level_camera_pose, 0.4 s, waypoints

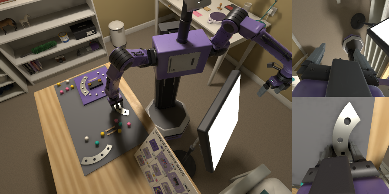R -240 1040 624, 0 100 0, 86 0 51, 59. L 657 754 531, 0 100 0, -98 0 -19, 94. Base. Camera 1060, -2 83 56, 100 3 0
R440760406500600500586500551059 L664688383500600500402500481094 B500500500

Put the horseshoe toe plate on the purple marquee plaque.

R440760406500600500586500551034
